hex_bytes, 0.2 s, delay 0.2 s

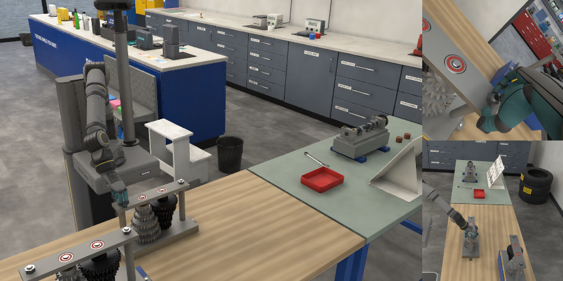R -292 731 1107, -1 100 1, 62 1 -78, 16, tips 14 19 91, 14 59 91, 6 37 62. Base. Camera 1733, 0 41 91, 100 0 0

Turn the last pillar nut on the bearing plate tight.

7FD8027F97E57F62FCCB1800800800800800800800800800800800800
